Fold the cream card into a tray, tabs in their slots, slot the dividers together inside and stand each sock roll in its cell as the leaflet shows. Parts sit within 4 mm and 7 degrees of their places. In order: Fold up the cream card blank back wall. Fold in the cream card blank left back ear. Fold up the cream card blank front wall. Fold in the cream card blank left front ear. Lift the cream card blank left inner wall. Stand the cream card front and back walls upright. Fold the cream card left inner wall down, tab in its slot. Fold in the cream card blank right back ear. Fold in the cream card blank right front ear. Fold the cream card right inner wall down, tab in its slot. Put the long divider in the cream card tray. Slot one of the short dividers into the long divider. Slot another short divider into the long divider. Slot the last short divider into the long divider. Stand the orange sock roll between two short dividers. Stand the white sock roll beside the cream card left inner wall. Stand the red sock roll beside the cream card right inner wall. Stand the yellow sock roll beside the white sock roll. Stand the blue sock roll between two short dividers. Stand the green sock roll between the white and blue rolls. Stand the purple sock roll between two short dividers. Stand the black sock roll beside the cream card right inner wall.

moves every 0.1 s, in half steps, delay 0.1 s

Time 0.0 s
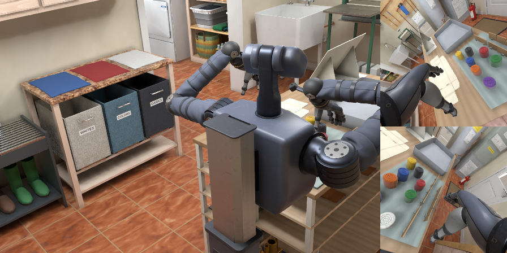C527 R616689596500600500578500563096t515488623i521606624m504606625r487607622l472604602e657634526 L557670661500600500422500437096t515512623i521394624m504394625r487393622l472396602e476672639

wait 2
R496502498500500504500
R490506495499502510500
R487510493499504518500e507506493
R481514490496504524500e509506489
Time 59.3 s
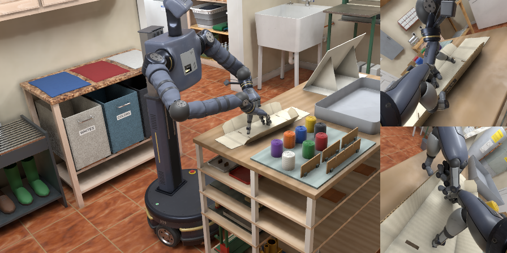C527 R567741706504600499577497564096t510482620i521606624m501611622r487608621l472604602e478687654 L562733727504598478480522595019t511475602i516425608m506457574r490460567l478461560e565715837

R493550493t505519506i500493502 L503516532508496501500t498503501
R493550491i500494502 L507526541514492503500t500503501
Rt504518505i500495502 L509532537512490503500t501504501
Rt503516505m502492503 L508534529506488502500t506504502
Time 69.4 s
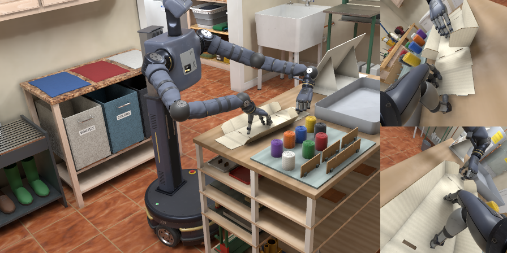C527 R568742706504600501576496564096t513480620i521603625m503609622r487608621l472604602e478687654 L630745744497600494550507586026t515482607i516425608m506457574r490460567l478461560e585691810

Rt502510504 L489504485491500507500t503498499
L491504487491500507500
Rt502510504 L493502487491500507500t506495498
L493498487491500507500t507494497
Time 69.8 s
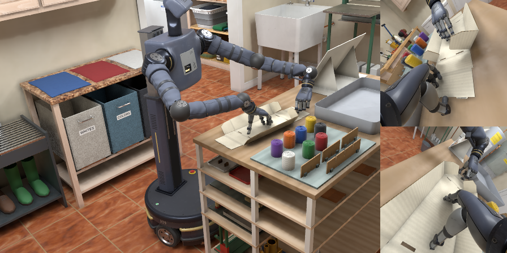C527 R568742706505600502576495565096t513478619i522601626m503607623r487608621l472604602e478688654 L629744744495599489550512586029t512485608i516425608m506457574r490460567l478461560e584692811

Rt502510504i499506498 L493492487491500507500
L493490487491500509500t508493496
L491488485491500509500t509492495e502498506
L489486483491500507500t509492495
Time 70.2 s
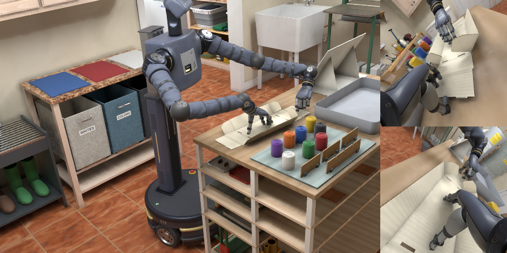C527 R568742706505600502576495565096t513477619i522601626m503607623r487608621l472604602e478688654 L629742744491598483550519585029t512485608i516425608m506457574r490460567l478461560e584692812

L486484481491500507500t510492494
L482486478489500509500
Rm501501502 L480488476487500511500t509495496
Ri500505498 L478494476487500511500
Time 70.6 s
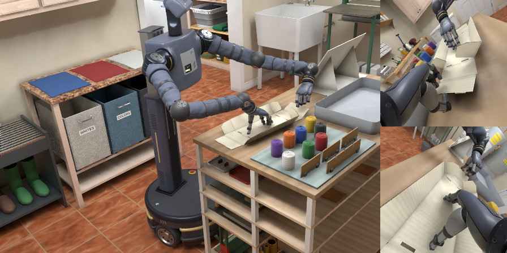C527 R568742706505600502576495565096t513477619i521602626m503607623r487608621l472604602e478688654 L629736743488596477549526583023t515479605i516425608m506457574r490460567l478461560e585691814

L480498478489500509500t507501499
L481498482489500509500t505504502
R496552500 L481498484491498507500t503506503
L481498484494498505500t501507503
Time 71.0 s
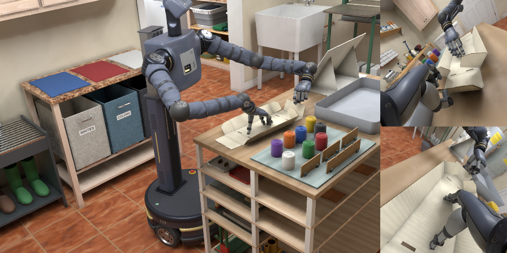C527 R568742706505600502576495564096t513478619i521602625m503608623r487608621l472604602e478688654 L624731739482593469548536580018t522474602i516425608m506457574r490460567l478461560e584693815

L487498487t500507503
R494552500 L510488503502498502500t499506503
R492552497 L530478521508494499500t498505502
R490552495 L519474532512484501500t496502501
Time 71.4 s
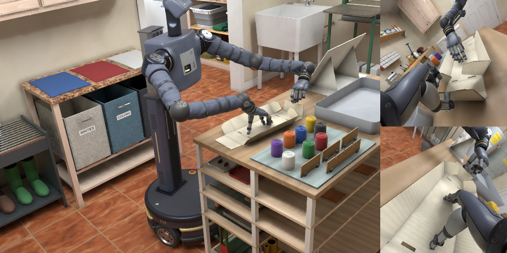C527 R568742706505600501576495564096t513478619i521602625m503608623r487608621l472604602e478688654 L621728738481592467546539580026t522481606i516425608m506457574r490460567l478461560e584694818

R488552495 L493478532514472505500t496499500
R487552493 L475482530513466507500t497498500
R485552493 L472482528513466507500
L472482528513466507500t499499500e483490583
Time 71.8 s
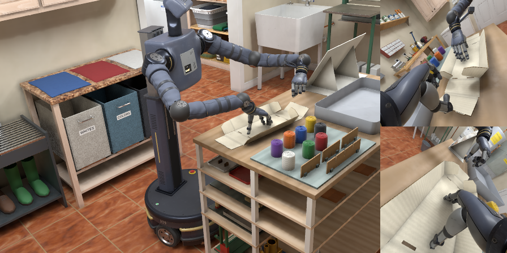C527 R568741706505600501576496564096t513479620i521603625m503609623r487608621l472604602e478687654 L621722746485595472531531590027t517482607i516425608m506457574r490460567l478461560e582694831

L472484526513466509500e484482577
L474486524511470509500
L480490518509476507500
L491496509506486504500
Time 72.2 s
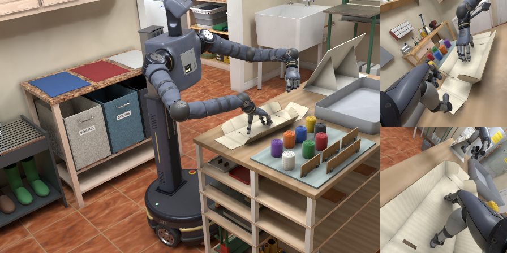C527 R567741706504600501576496564096t513481620i521604625m503610623r487608621l472604602e478687654 L614717752486597478507523597026t516482607i516425608m506457574r490460567l478461560e579691847

L500502500
hold
hold
hold
hold
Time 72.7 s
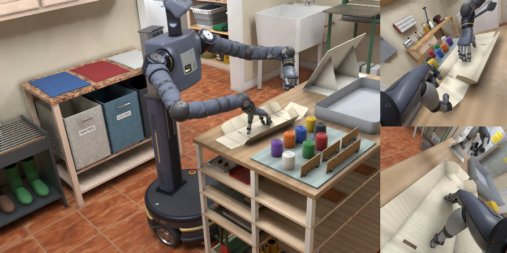C527 R567741706504600501576496564096t513481620i521604625m503610623r487608621l472604602e478687654 L612716754486597479500521598026t516481607i516425608m506457574r490460567l478461560e578690850

Lt500502504i500497506m500500504
Lt502509512i501487514m499495522
Lt502520516i503477516m498471544
Lt498525512i505476510m500448544
Lt498520505i505487504m501447528
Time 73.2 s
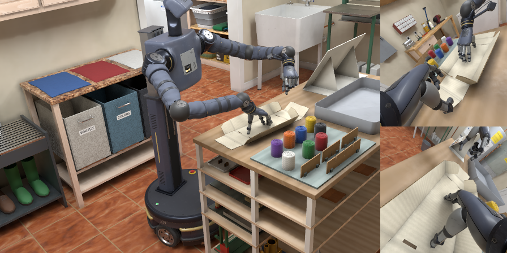C527 R567741706504600501576496564096t513481620i521604625m503610623r487608621l472604602e478687654 L612716754486597479500521598056t518495621i518405624m504444609r490460567l478461560e578690850

Lt499512500i505496500m502462508
Lt499505499i503498499m501482500
hold
Lt499501500
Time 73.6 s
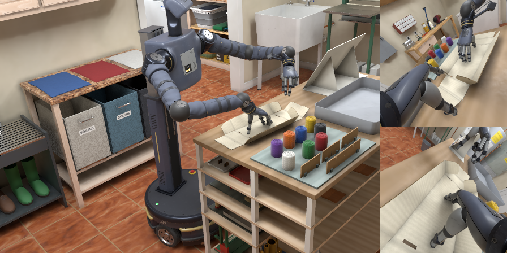C527 R567741706504600501576496564096t513481620i521604625m503610623r487608621l472604602e478687654 L612716754486597479500521598096t516511623i523399626m506395625r490460567l478461560e578690850

R488550495t502506503i500503499r500501500l500502499 L502504494t500490501i501502499m500506500
R488544495t500499500i500510496m501504498r500507496l500505497 L497504494500498500500t500483501i501509499m500513500
R488534495t503489493i500518489m501514491r500514491l498514489 L489506491500496502500t500485501i500509500m500513501
R490522495t507483487i500524483m501517487r500516488l498517485 L485506491500494502500t500488500i500511500m500513500
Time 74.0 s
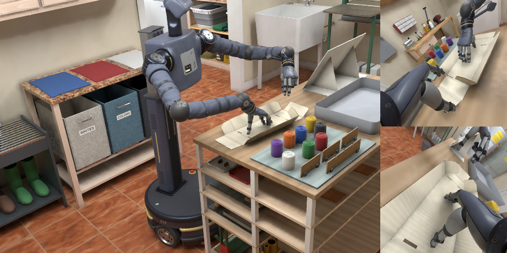C527 R567742706503600500577497564096t512482620i521610623m502612622r487612619l472607600e478687654 L611716753486597479500521598080t515499624i524405625m506403625r490460567l478461560e578690851

R493504493t505481485i500517486m501514489 L481506490500496502500t500486500i500512500m500512500
R494478498t500488487i500511488m501511490r500508493 L479502492500496502500t500486500i500511500m500512500
R498454502t496496494i500503496m501505496r500506495l499504495 L474500494498494502500t500494500i500511500m500512500
R500438502t498500500i500500499m500502499e503466488 L468502493498492502500t500497500i500505500m500505500
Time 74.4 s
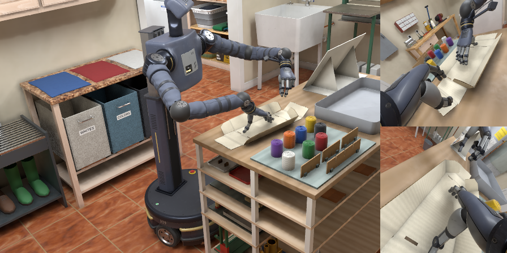C527 R566740705500600500576499565096t516463605i521630606m504630607r487627607l470623586e477687653 L607717751485596478496521598051t515484624i524418626m506418625r490460567l478461560e577690853

R500430500500504500500t500501501 L465504491498492504500t500498500i500505500m500505500
R504438496504516502500i500499501 L465504487498492504500i500503500m500503500
R506454495506528504500i500500501 L463504487498492504500t500496499i500504499m500503499r500500499
R507474493507534507500 L463504489498490502500t501484497i499510498m500509498r500500497l501500498
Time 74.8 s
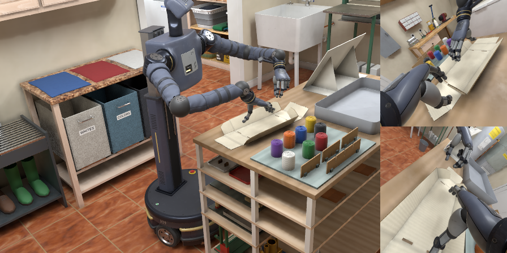C527 R566727705500600502581499558096t515463606i521630606m504631608r487630605l470624584e478680651 L599717749485596476489523597042t515482624i524425626m506424625r490460567l478461560e575691855

R507490493507536507500 L463504491498490502500t500495499i500503499m500503499r500500499l501500499
R507498493508538505500 L463504489498492504500t500503501i500498501m500499501l500501500
R506498495508538505500 L463504487498492504500r500500501
R506498495508538505500 L461504489500490504500r500500501l500500501
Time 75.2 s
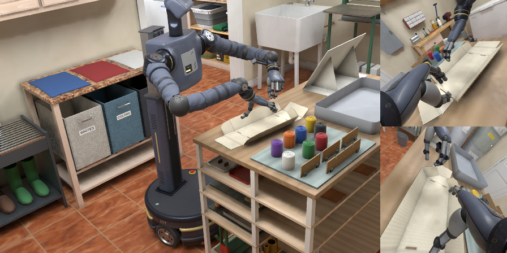C527 R568724703497600508594500534096t515463606i521630607m504631608r487630605l470624584e477679650 L591718747484595473482524595035t515477624i524427625m506427625r490460565l479461559e573691858

R508498495508538505500 L461504489498490504500
R506498495505538506500 L463504489498492502500
R506498495505538506500 L463506487498492502500
R506498495508538505500e506498502 L465508485498492504500
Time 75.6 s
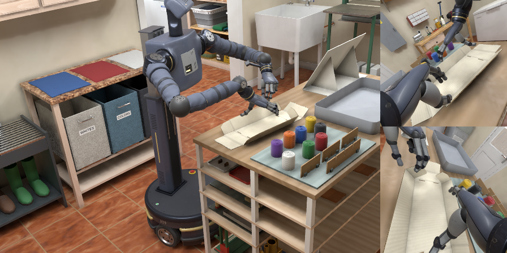C527 R569723702496599514600503507096t515463606i521630607m504631608r487630605l470624584e478680651 L583719744484594471475525594040t515481624i524426626m506426625r490460566l479461560e572693859

R507498493508538505500 L465510485500494504500
R505498492508538505500 L465510485500494502500
R504498494507538507500 L465510483498494502500
R506498495507536507500 L469516483498494502500
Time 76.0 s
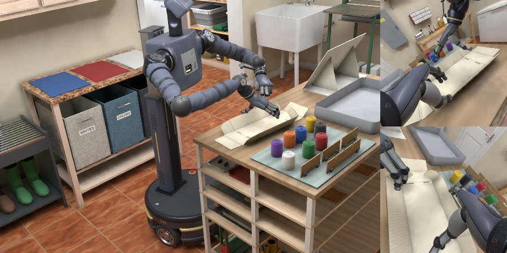C527 R570723701498598521597507479096t515463606i521630607m504631608r487630605l470624584e479680652 L576721741484594469470525592040t515481624i524426626m506426625r490460566l479461560e571696857

R506498495508536505500 L473520482
R506498495506538504500 L478522480
R504498494505538506500 L478524478
R506498495507538507500 L480526480500498500500
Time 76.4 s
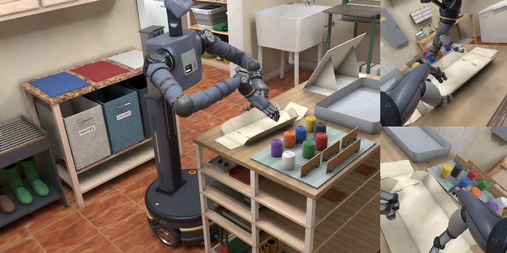C527 R572722700500596526588512454096t515463606i521630607m504631608r487630605l470624584e482682653 L570725737484593468468526591040t515481624i524426626m506426625r490460566l479461560e569701854

R507498493508538505500 L482526480
R506496495508538505500 L487522483
R504498494507538507500e519498510 L493516483
R506506495505536506500 L497514486
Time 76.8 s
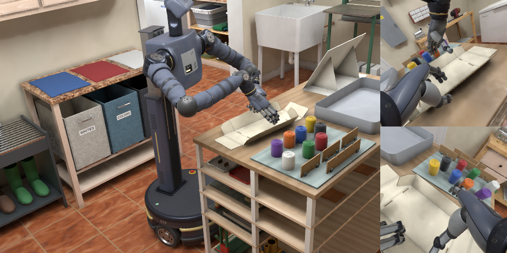C527 R573721699505595532568520429096t515463606i521630607m504631608r487630605l470624584e487683656 L567730733484593468467526591040t515481624i524426626m506426625r490460566l479461560e567707849

R507516493506532504500 L499512486
R504540496504520502500 L499512488
R500552498 L501510486
R494534505 L503500486
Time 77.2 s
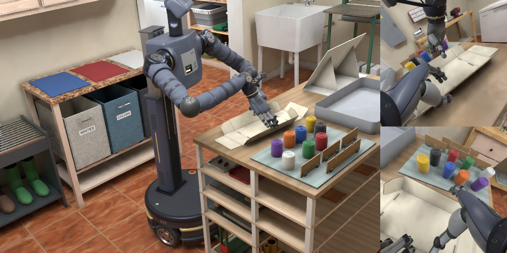C527 R575727698508594534556524420096t515463606i521630607m504631608r487630605l470624584e488685658 L567732730484593468467526591040t515481624i524426626m506426625r490460566l479461560e567709847

R489504513 L507488487
R486490521498500500500 L511482485
R484488525496500498500 L513482483
R482492525494500496500 L514486481
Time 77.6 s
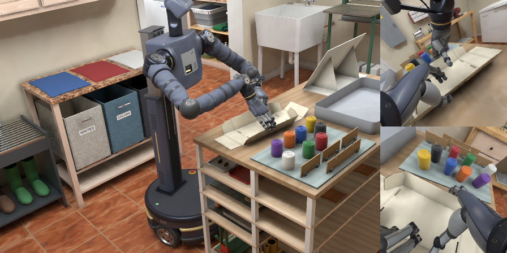C527 R572728701509594533556523420096t515464606i521630607m504631608r487631604l470624584e488687659 L569730727484593468467526591041t515482625i524426626m506426625r490460566l479461560e568710844

R482498523492500495500e502498500 L512490481
R484504523491500493500r501500500 L509492483
R486508521489500493500 L509494487
R491514517487498491500m500499501 L507498491t500497500
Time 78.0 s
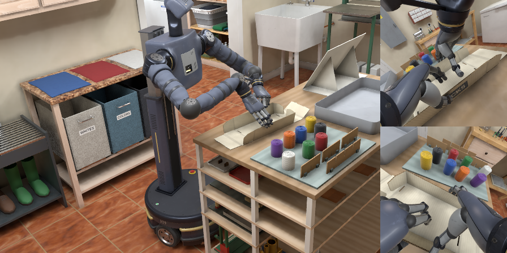C527 R569728705513595527556515419096t515464606i521631607m504631608r487631604l470624584e488687659 L571728723484593468467525591043t515483625i524426626m506426625r490460566l479461560e570709839

R493516511485498489500i500499501 L504500494t500496499
R496518506483500489500m500498501
R498514504485500489500i500498501 Lt500495499
R500510502r500499501
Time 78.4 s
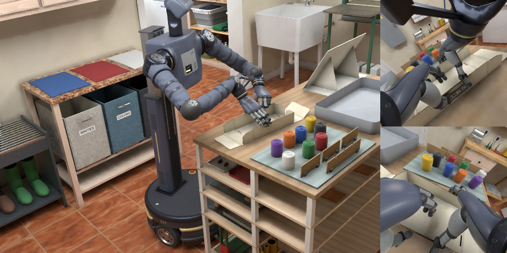C527 R568731707521597515557500418096t515463606i521631606m504631608r488631604l470624584e489690661 L572728722484593468467525591042t515483624i524426626m506426625r490460566l479461560e570709838

Ri500498501m501498501 Lt500495500
Rt500500501
Ri500498502
hold
R500502500500500502500t500506505i500499501m500499500r500494505l502495506 Lt500495499
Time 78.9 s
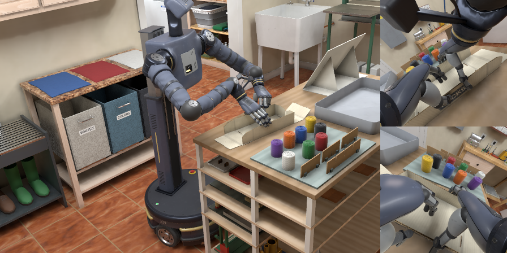C527 R568732707523596513557498418096t515463606i521630607m504630608r488631605l470624584e489690661 L572728722484593468467526591041t515482625i524426626m506426625r490460566l479461560e570709838

R500504498498502504500t500505503i500497502m500498501l501496504
R500504496496502506500r500499501 Lt501495499
R500506494495502508500i500496502r499499500l500500501
R502508494497502510500t499503502r499499500 L498494504500502500500
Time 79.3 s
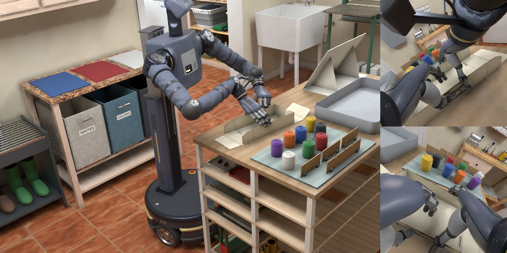C527 R568732706520597511557498418096t516466608i521629608m504629609r488628607l471619591e490690661 L572728722484593468467526591039t515479624i524426626m506426625r490460566l479461560e570709838

R502508494497502510500i500498501 L493482515500506502500
R503510492495504510500 L502474526502508504500t500501501
R503510492493504509500 L533470533507504507500t500503501
R503510490493502509500i499499501 L563470537511500509500t500504501
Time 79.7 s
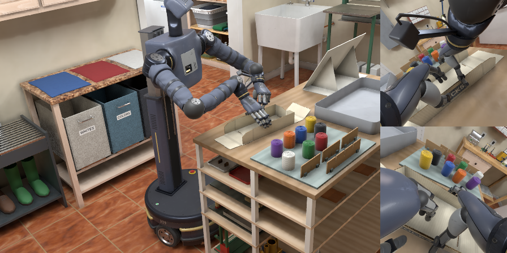C527 R568732705513599509555500417096t515465608i521628608m504628609r487627607l471620589e492689663 L572724726481593469470524592037t515478624i524426626m506426625r490460566l479461560e572707840

R503512490495502508500 L583474539513500513500
R503512490496502506500 L591482540513500513500
R503510492496502506500i500499501 L597490540509500513500
R503512492 L597498540507500511500
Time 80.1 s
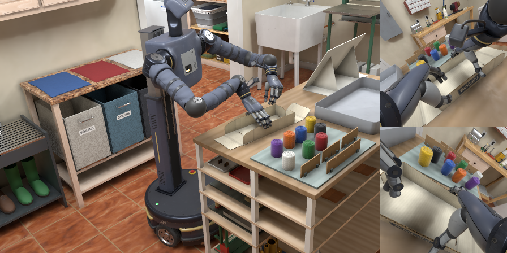C527 R568733705507600507555502416096t515464607i521628608m504628609r487627607l471620589e495688664 L591719736473594478468513594040t515481625i524426626m506426625r490460566l479461560e577696844

R503510492496502502500t500505504 L599502540505500510500
Re502496500 L599504538505502510500
L599504536505502510500
L597504536505500508500
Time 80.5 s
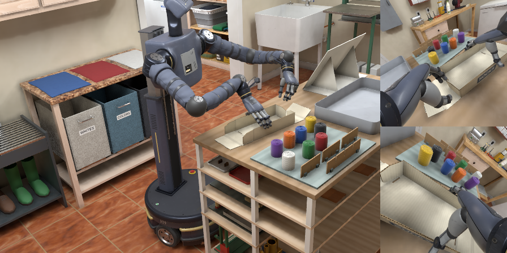C527 R568733704506600506554502416096t515464607i521628608m504628609r487627607l471620589e495688664 L610719744466592481469507595040t515481625i524426626m506426625r490460566l479461560e579694843

L597506538505500508500
R502510494498502500500i499499500 L597512536505500508500
L596526532503500508500
L584540525503500508500
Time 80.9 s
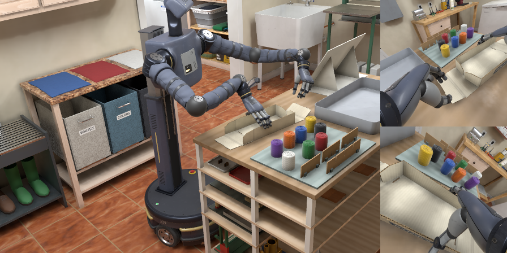C527 R568733704506600506554502416096t515465607i521628608m504628609r487627607l471620589e495687664 L630721752460590484469502595040t515481625i524426626m506426625r490460566l479461560e584690834

R500510494t500505503i500499501m500499501l500499501 L563552515501500508500
Rr500499501 L542548505
L520530502
hold
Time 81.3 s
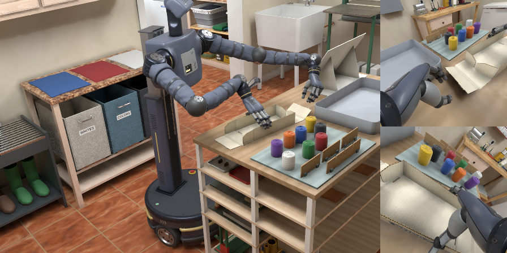C527 R568733704506600506554502416096t515464607i521628608m504628610r487627607l471620590e495687664 L641730755455588485469501595040t515481625i524426626m506426625r490460566l479461560e587686820

Rt500506504
hold
hold
hold
L498500498
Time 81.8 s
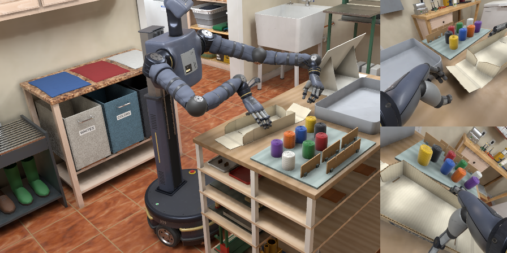C527 R568733704506600506554502416096t516464607i521628608m504627610r487627608l471619590e495687664 L641730755456588485469500595040t515481625i524426626m506426625r490460566l479461560e587686819

L498498500
Ri500499501 L498498500
hold
hold
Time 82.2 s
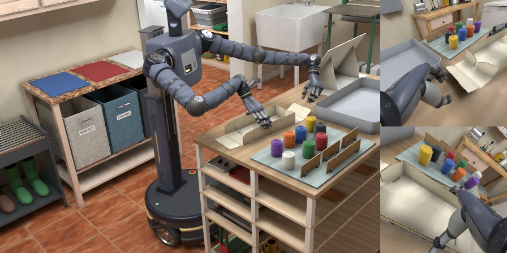C527 R568733704506600506554502416096t516464607i521629608m504627610r487627608l471619590e495687664 L641730755456588485469500595040t515481625i524426626m506426625r490460566l479461560e587686820

hold
L506528495500498504500
L507554489499496508500
Rr500499501 L493556481500494506500
L478538476500494502500
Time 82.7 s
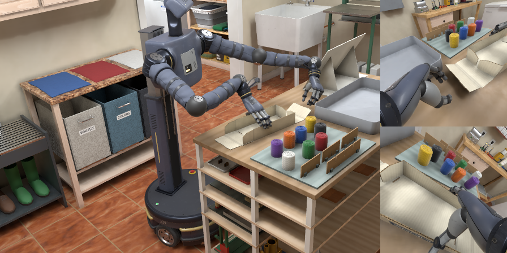C527 R568733704506600506554502416096t516464607i521629608m504627610r487627608l471619590e495687664 L641735754453587484467500594040t515481625i524426626m506426625r490460566l479461560e587687816

Rt499506504 L464520475
Rr500498501 L458508472e487528537
L456502470
Rl500499501 L458502472m500499500
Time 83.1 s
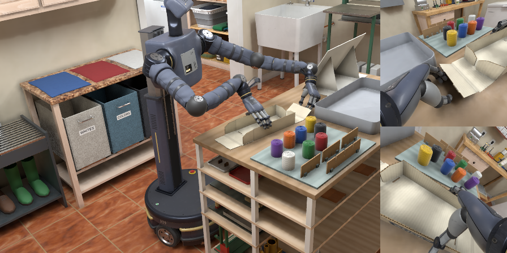C527 R568733704506600506554502416096t515464607i521629608m504627610r487627608l471619590e495687664 L635740749453587483465500594040t515481625i523426626m506426625r490460566l479461560e584693821

Rr500499501 L466502475
L475500482i500499500
L483490487
Rt500506504 L489478491500502500500
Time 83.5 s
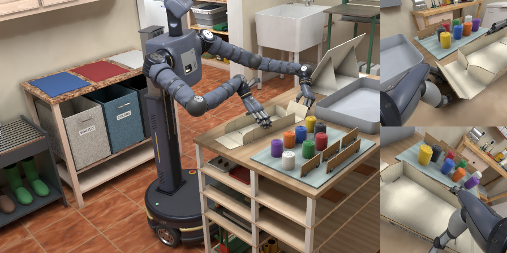C527 R568733704506600506554502416096t515464607i521628608m504627610r487627608l471619590e495687664 L627740745453587483465500594041t515481625i523426626m506425625r490460566l479461560e582697825

L491472491500504500500i501499499
L493470489500508498500
L495472490498512494500
L495476488497518492500i502499500
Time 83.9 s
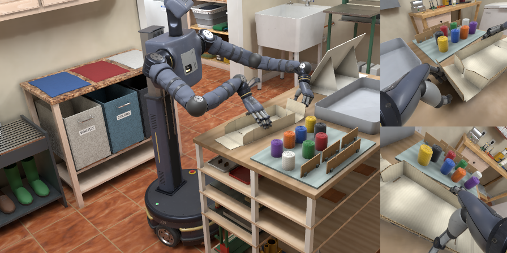C527 R568733704506600506554502416096t515464607i521629608m504628610r487627608l471619590e495687664 L625735743453587484467500594041t515481625i523426625m506425625r490460566l479461560e582695826

Ri501499501 L495478488493526489500
L495478486491532487500i502498501
Rm500499501 L495478484489534487500
L493480481489534487500
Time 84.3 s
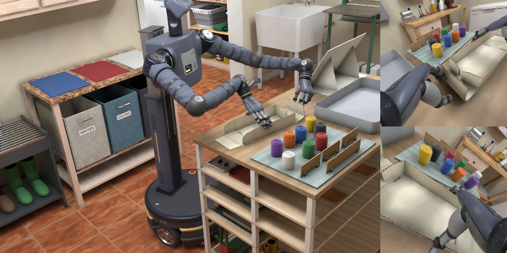C527 R568733704506600506554502416096t516464607i521630607m504628610r487628608l471619590e495687664 L625730741458590488483506598040t515481625i524427624m506425625r490460566l479461560e584693822

L492480479489534487500i501496501
Ri500498501 L490482479487534487500
Rt499505504 L490484479485534487500i501496501
Rr501498501 L488486479485534489500
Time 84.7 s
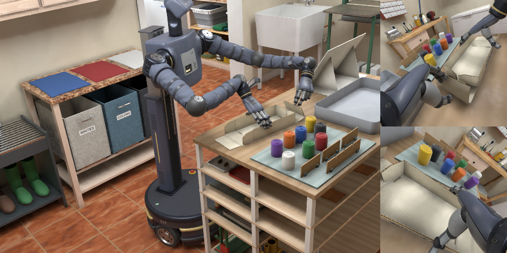C527 R568733704506600506554502416096t516464607i521630607m504628610r487628608l471619590e495687664 L623725738464593489509515599041t515481625i524426625m506425625r490460566l479461560e585691816

Rt499505504r501498501l500499501 L488486477485534491500i500499500
Rt499505503 L486488475485532491500i499502500
L484488473485532493500
L482492472484532495500t500498499
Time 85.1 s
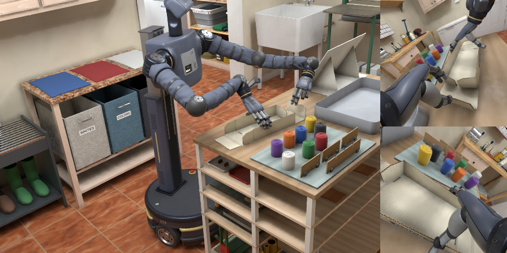C527 R568733704506600506554502416096t516465608i521629608m504627611r487627608l471619590e495687664 L620722733469594487534524591043t515483625i525423626m506425625r490460566l479461560e586688808

L482494472482532495500
L480498472482534497500t500497499
L478502470482534497500
L479508468482532499500
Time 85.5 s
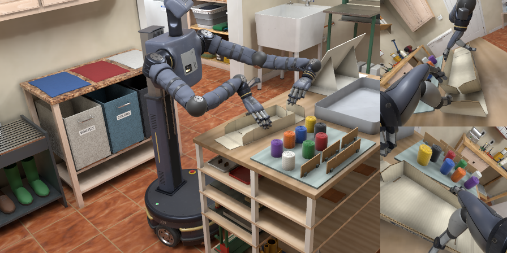C527 R568733704506600506554502416096t515465607i521629608m504627611r487627608l471619590e495687664 L616721728469593482555533576042t515482624i524425626m506425625r490460566l479461560e585685798

Ri500497503l500501500 L480516472482530501500
L484514481486520501500t500500501
Rt500505504i500497502 L491508491e493472461
Ri500498501 L500504500498502500500e495486484
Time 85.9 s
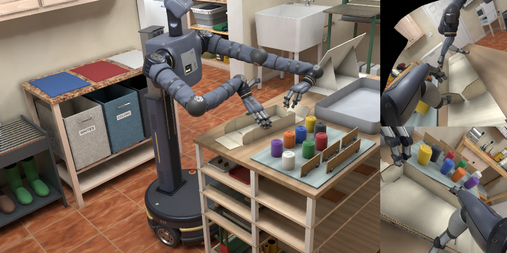C527 R568733704506600506554502416096t515464607i521628609m504627611r488626608l471619590e495687664 L611723722465591477569542559040t515480624i524425626m506425625r490460566l479461560e582676783

Ri500499500 Le499494492
Rr500499500
hold
L502502500
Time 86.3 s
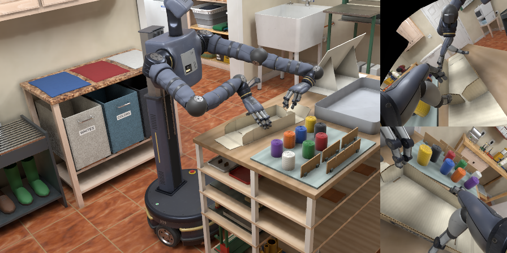C527 R568733704506600506554502416096t516465609i521627609m504627611r488626609l471619591e495687664 L611723722464590476570542557040t515481625i524425626m506425625r490460566l479461560e582675781

R504510500t499504502r499500500 L504502502e501514514 B500500498
R506510502498498500500 L505502506502498500500e502522522 B500500495
R506510504 L505502508 B500500491
R506510504498498498500r501500500 L505500510500498500500 B500500488
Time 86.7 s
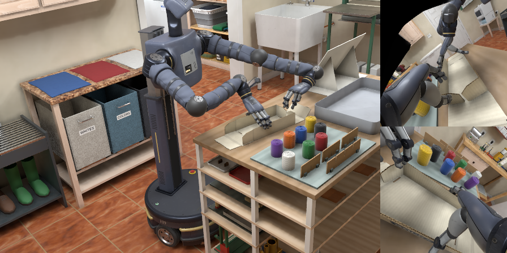C527 R568733704506600506554502416096t515465608i521628609m504627611r487626608l471619591e495687665 L611723722465591477570542558040t515481625i524425626m506425625r490460566l479461560e582677782

R507510507498496498500 L507502515500496500500 B500500485
R509510511498496500500 L508500521500496500500 B500500482
R513510515498496500500t498506504m500499500l500499501 L510500525500494500500 B500500480
R517510517498494500500 L512502531500494500500 B500500478
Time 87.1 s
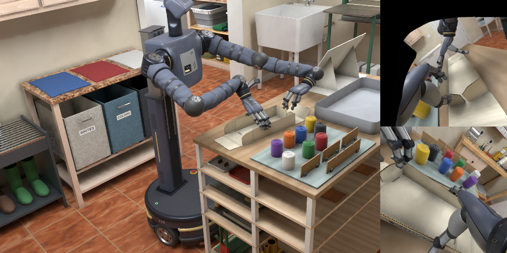C527 R567733702506600506552502415096t516465608i521627609m504627611r488626608l471619590e492687665 L610723719464591478571542557040t515481625i524425626m506425625r490460566l479461560e583682783

R518510522498492500500r499499501 L515502537500494502500 B500500477
R518510526498492498500t497505503i500498501 L517500540500492502500 B500500477
R520510526498492498500m500499501 L519500542500490500500 B500500478
R522510528498492500500r500498501 L519500544500492500500 B500500479
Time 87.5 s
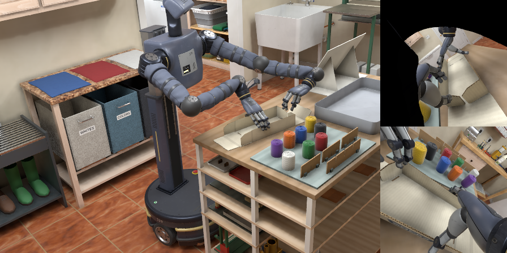C527 R566733700507600506551501414096t516466609i521627609m504627611r488626608l472618591e488688667 L609723717464591478572542556040t515481625i524425626m506425625r490460566l479461560e586690786

R522512528498492500500e521498518 L519500544500492500500 B500500480
R520512526500492498500 L517502541500492500500 B500500482
R518510526500492498500 L515502537500492500500 B500500484
R518510524498492500500l499500500 L515502535500492502500 B500500487
